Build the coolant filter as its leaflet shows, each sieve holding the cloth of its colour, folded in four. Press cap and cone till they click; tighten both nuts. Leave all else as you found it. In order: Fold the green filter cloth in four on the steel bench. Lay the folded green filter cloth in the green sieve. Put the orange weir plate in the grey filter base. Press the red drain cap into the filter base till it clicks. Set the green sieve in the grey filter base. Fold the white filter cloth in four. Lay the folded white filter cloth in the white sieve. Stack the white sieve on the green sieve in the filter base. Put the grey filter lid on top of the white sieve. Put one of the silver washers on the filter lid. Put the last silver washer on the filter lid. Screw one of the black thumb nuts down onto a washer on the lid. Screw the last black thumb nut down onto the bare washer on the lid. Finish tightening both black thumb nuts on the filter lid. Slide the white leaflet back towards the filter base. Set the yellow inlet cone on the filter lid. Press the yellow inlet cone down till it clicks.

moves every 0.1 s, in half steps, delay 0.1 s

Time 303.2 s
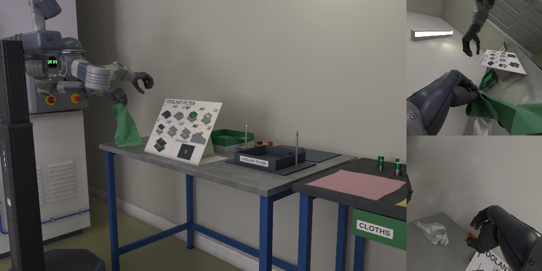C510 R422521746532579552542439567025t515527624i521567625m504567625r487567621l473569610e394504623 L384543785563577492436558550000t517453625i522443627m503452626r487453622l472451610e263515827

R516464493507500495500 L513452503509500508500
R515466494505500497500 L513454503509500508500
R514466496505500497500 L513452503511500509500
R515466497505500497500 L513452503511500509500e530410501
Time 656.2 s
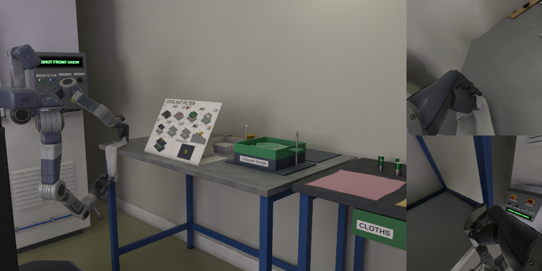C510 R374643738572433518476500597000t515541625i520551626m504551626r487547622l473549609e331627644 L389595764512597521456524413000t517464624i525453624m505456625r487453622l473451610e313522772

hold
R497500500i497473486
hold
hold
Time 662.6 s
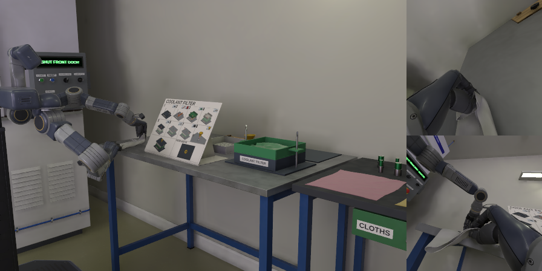C510 R379599730507522597522404520000t515543624i522552626m506552626r487548622l473549609e390584608 L413595782512597521456524413000t515465624i521453624m504455624r487453622l473451610e320535770

R500488526 L515498510i498511495
R501492521 L513498510
R505496517 L513500510
R504498514 L513498510
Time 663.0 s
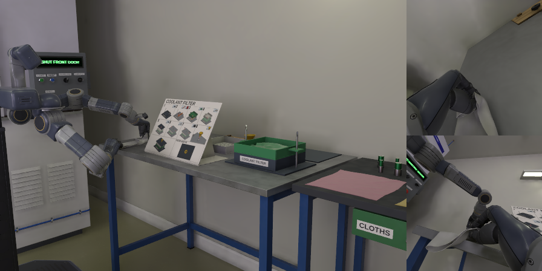C510 R380597735507522597522404520000t515543624i522552626m506552626r487548622l473549609e391586611 L417595784512597521456524413000t515465624i520453624m504455624r487453622l473451610e323537768

R504498514 L510498510
R501498508 L505498507
hold
hold
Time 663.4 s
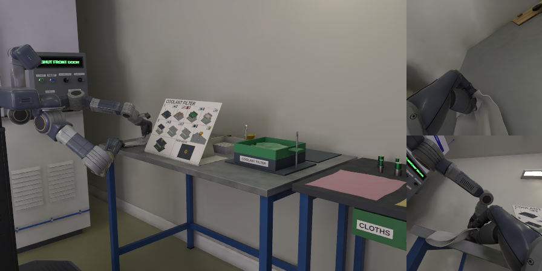C510 R381597738508522597522404520000t515543624i522552626m506552626r487548622l473549609e391587613 L419595786512597521456524413000t515465624i520453624m504455624r487453622l473451610e324538767

R497498500
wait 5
L497498500t502482493i500509496m501501498r500498500l499498500
Lt501493497i501496500m500491500r499488501l498491501
Lt501507500i501484502m500482501r500480500l498483501
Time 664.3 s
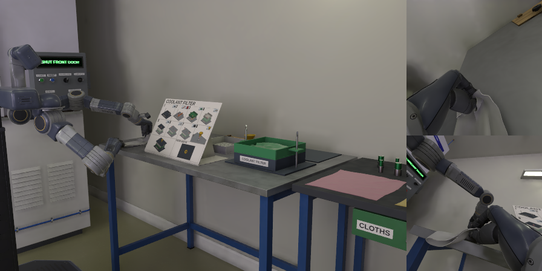C510 R381596738508522597522404520000t515543624i522552626m506552626r487548622l473549609e391587613 L419595786512597521456524413000t515465624i520453625m504455624r487453622l472451609e324538767

Lt500513501i500479501m500478502r499477501l500482500
Lt500515502i500480500m500481501r501487499
Lt500508501i500490499m500490500r501494499l501493499
Lm500497500l501495499
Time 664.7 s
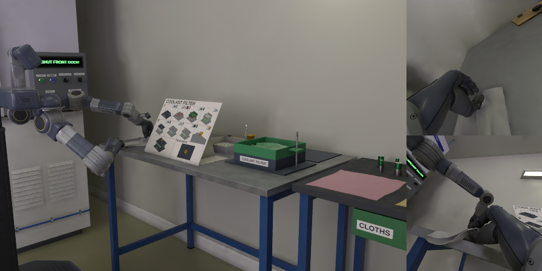C510 R381596738508522597522404520000t515543624i522552626m506552626r487548622l473549609e391587613 L419595786512597521456524413026t515474624i521433626m504433626r487430623l471432610e324538767

hold
hold
hold
hold
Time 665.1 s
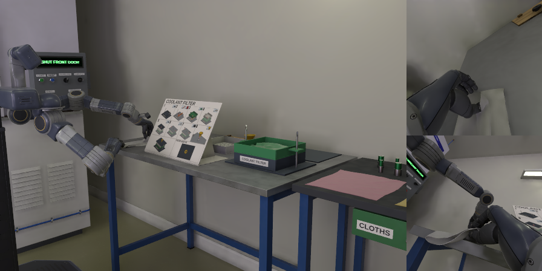C510 R381596738508522597522404520000t515543624i522552626m506552626r487548622l473549609e391587613 L419595786512597521456524413032t515477625i521430625m504430626r488430621l472427609e324538767

hold
L494478498
L492458497e497476498
L491450495
L491450493
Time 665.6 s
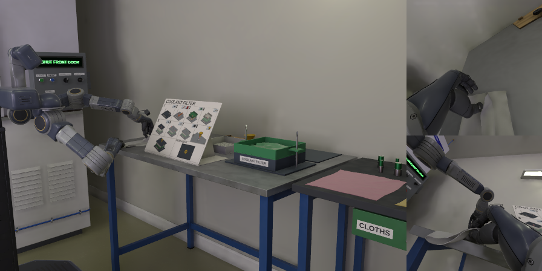C510 R381596738508522597521404520000t515543624i522552626m506552626r487548622l473549609e391587613 L418588785512597521456524413032t515477625i521430625m504430626r488430621l472427609e323534767

L491452495
L492456497
L494472498
hold
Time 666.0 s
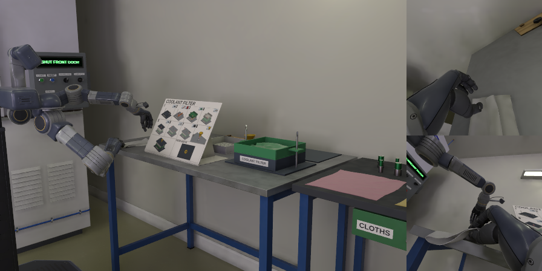C510 R381596738508522597522404520000t515543624i522552626m506552626r487548622l473549609e391587613 L417580784512597521456524413032t515477625i521430625m504430626r488430621l472427609e321530767

hold
hold
hold
L469492494505506491500t500508500i500493501m500492500r500492500l500492500
L441486487511512483500t500510500i500490501m500490500r500490500l500490500e438456550
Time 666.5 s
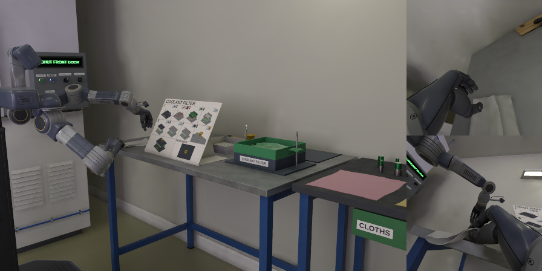C510 R382597738508522597522404520000t515543624i522552626m506552626r487548622l473549609e391587613 L415579784515596522455526414034t515478625i521428625m504429626r488428622l472426609e318528769

L424484486513516480500i500491500e423458556
L418488484512518479500e422484561
L418488481513518477500e419508564
L418486481514518476500e423526559
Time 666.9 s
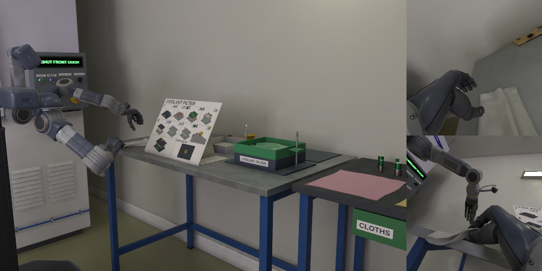C510 R381596738508522597521404520000t515543624i522552626m506552626r487548622l473549609e391587613 L401576781531591528451540423051t515486625i521420625m504420626r488420621l472418609e305522779

L420484482514518476500e422524551
L420484482514518476500e421530545
L418486481514518476500e421532539
L418486484513516477500e417520531
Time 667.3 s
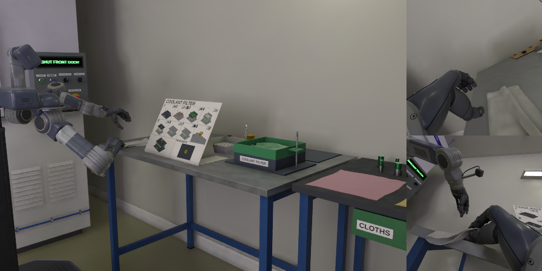C510 R381597738508522597521404520000t515543624i522552626m506552626r487548622l473549609e392587613 L384573777551580532450558435052t515486625i521419625m504420626r488420621l472418609e288527791

L426496480513518477500e431520520
L440516473514518476500e450534519
L448528469514516476500e469546516
L451532469515516478500e474550513
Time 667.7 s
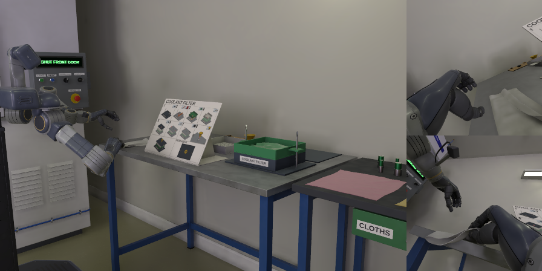C510 R381597738508522597521404520000t515543624i522552626m506552626r487548622l473549609e392587613 L370573772569565532455573449052t515486625i521419625m504420626r488420621l472418609e273533796

L449530470515518478500e470548509
L448530469513518477500e471546508
L449528468513518477500e475544506
L451528469515518478500e473550502
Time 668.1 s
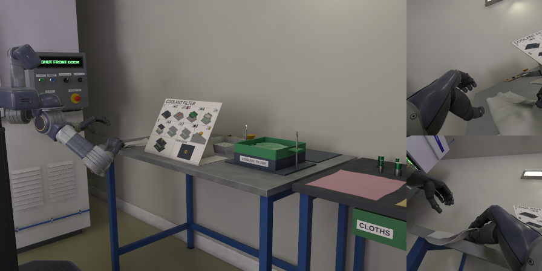C510 R381596738508522597521404520000t515543624i522552626m506552626r487548622l473549609e392587613 L358580765584547527463586464052t515486625i521419625m504420626r488420621l472418609e265546799

Re500500503 L451530472515516478500e456564501
L451532472513518477500e441572494
L464546472513516477500e446584491
L485570470512514481500e445616472
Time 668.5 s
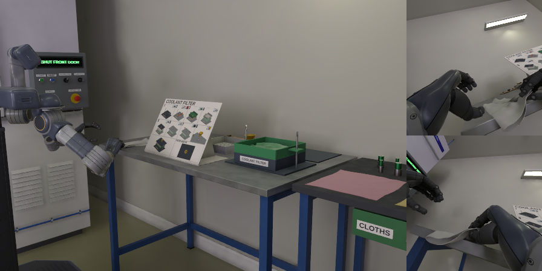C510 R381596738508522597521404520000t515543624i522552626m506552626r487548622l473549609e392587613 L349586759593532521474593475052t515486625i521419625m504420626r488420621l472418609e257557798

L498584470511514483500e413646442
L501588470510512485500e390656403
L500566477509508489500e418612410
L500530490505504497500e466546456
